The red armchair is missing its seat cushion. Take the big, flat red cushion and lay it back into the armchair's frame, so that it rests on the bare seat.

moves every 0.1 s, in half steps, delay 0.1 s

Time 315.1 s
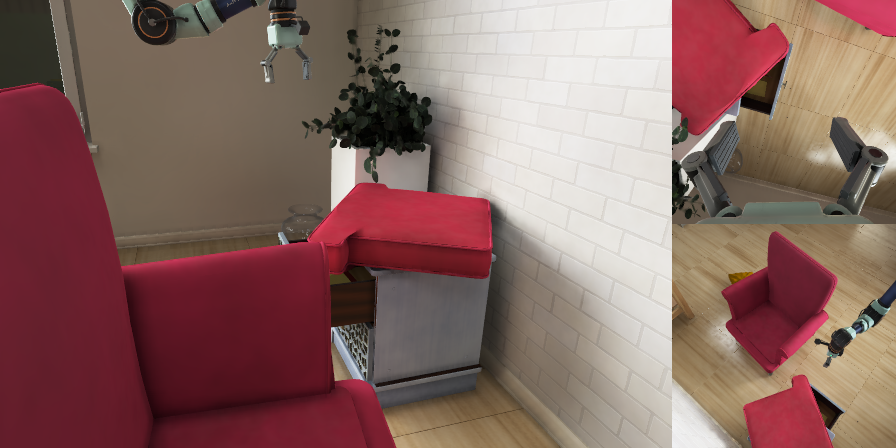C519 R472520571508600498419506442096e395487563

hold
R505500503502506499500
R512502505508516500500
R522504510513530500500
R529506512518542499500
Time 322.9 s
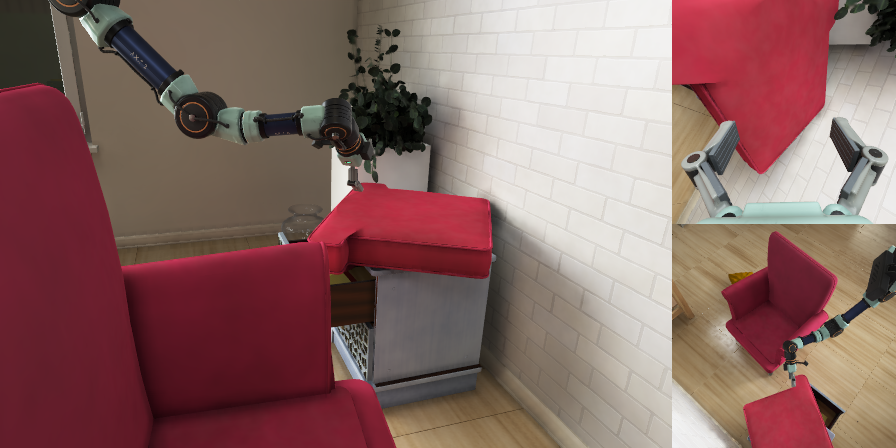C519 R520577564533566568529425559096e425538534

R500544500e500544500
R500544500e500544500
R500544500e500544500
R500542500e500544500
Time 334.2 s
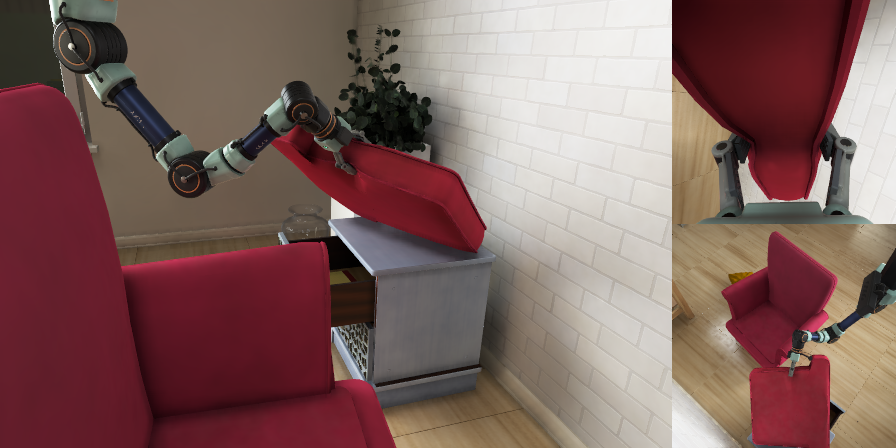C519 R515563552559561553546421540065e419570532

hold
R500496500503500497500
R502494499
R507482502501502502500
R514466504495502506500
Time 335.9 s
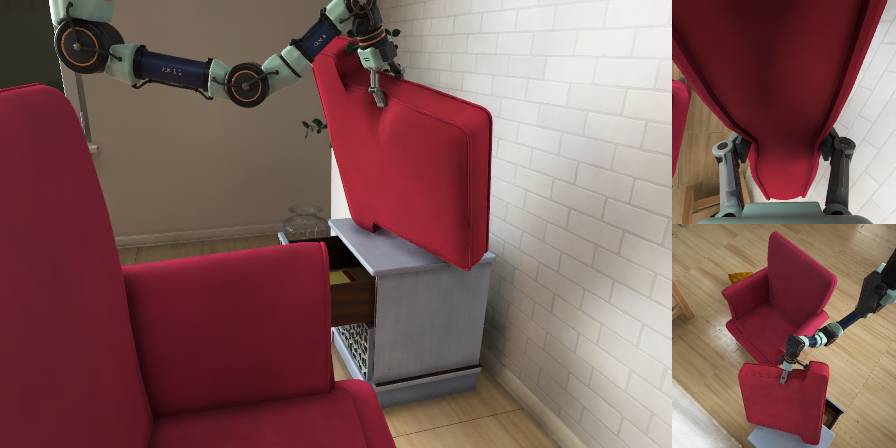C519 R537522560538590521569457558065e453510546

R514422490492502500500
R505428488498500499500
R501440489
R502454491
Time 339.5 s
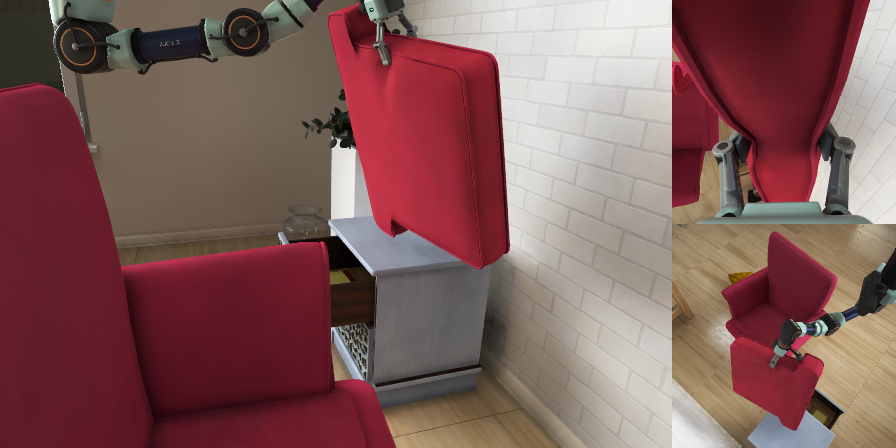C519 R537501538538592505585463536065e453492537

R499480427503532497500
R499480425503532495500
R497486426503532495500
R494494424501532496500
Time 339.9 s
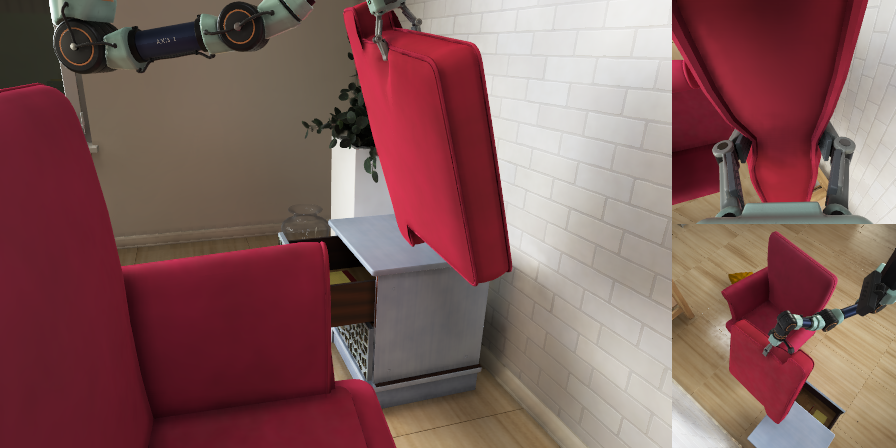C519 R536499523538592496592463515065e452489531

R494504423501534496500
R493518419501532496500
R492530415501532496500
R490540415501532496500
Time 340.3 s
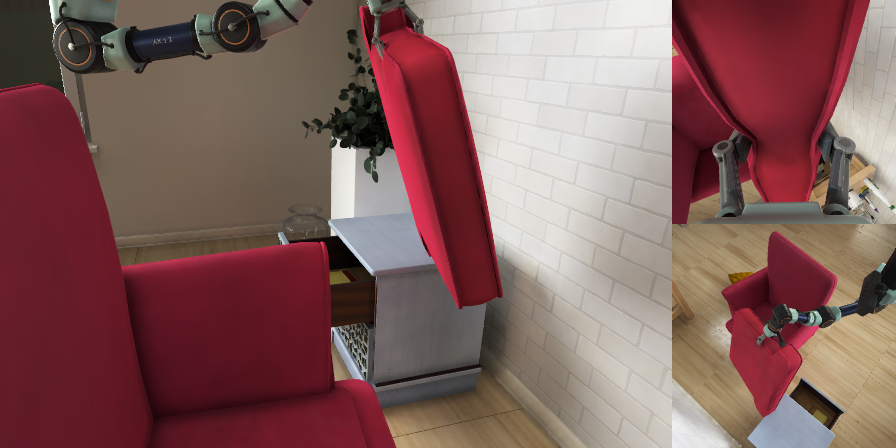C519 R534502507536593488593463494065e451492525

R488548418501530496500
R489552420501530496500
R488552418501530496500
R488550418500528494500
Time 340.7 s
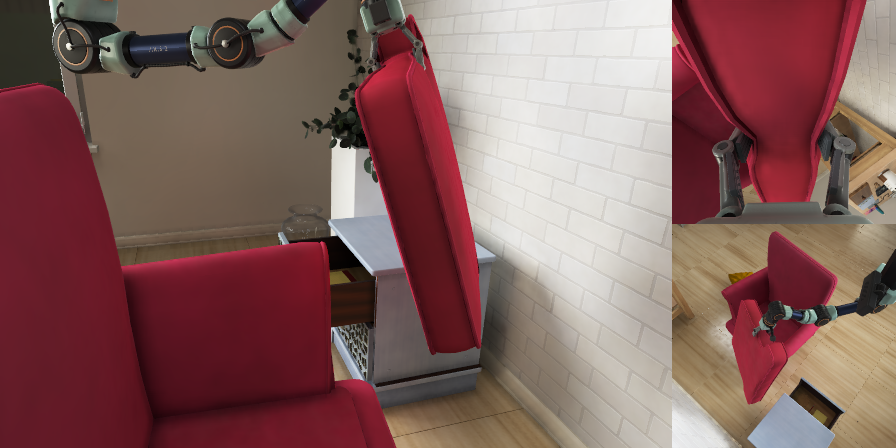C519 R531513490532593481589464474065e450500517

R486550419500528494500
R482548418498530494500
R476542418499532496500
R467534418498532494500
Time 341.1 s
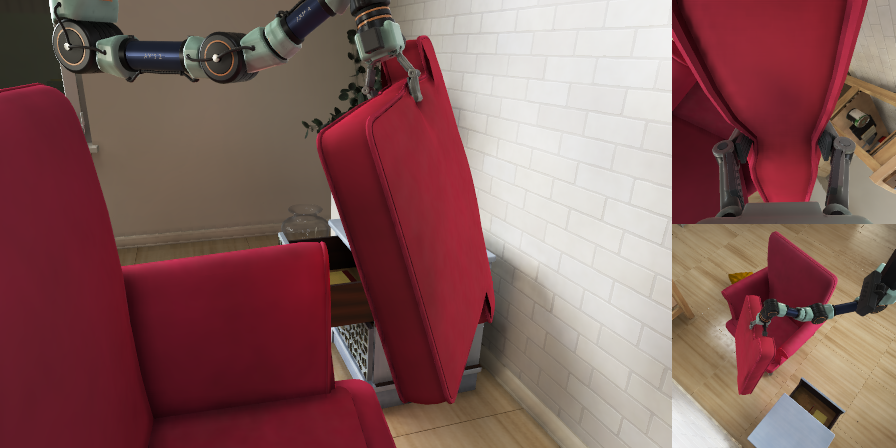C519 R527525473528593476582464456065e447507510

R460524420498532494500
R453516424499530496500
R447508426499530496500
R444504429496530495500
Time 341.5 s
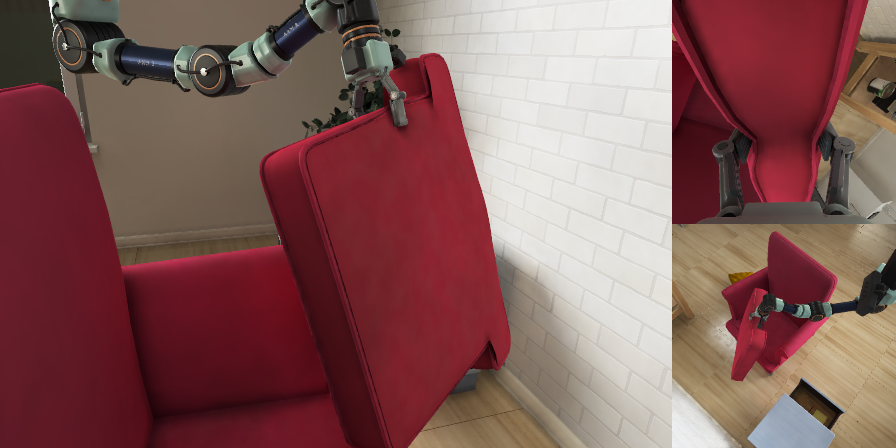C519 R517531457522593471570464438065e443512503

R441502428496532495500
R441502428497532497500
R442500430497532497500
R442500430497532497500
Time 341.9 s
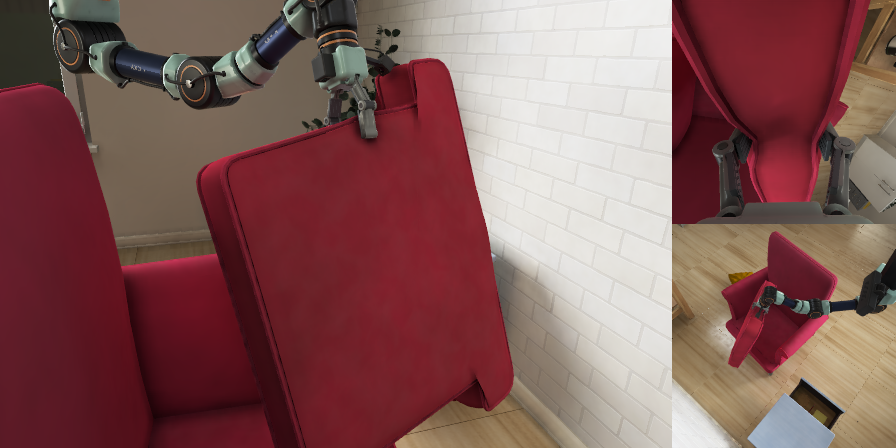C519 R505533443516593467555464424065e438516496

R439502428497532497500
R439500428495530497500
R439500428495530497500
R441506428494530495500
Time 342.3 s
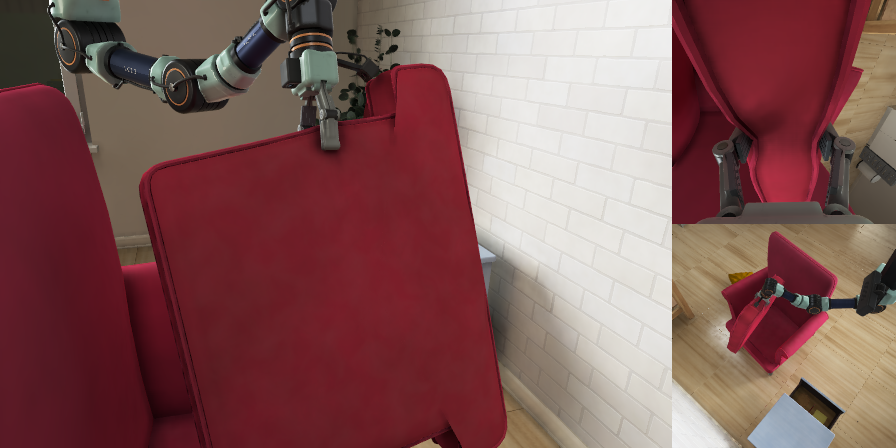C519 R492534429508593464536464414065e433517489

R446512428496530495500
R449520432496530495500
R456524436496526495500
R462532442496522495500
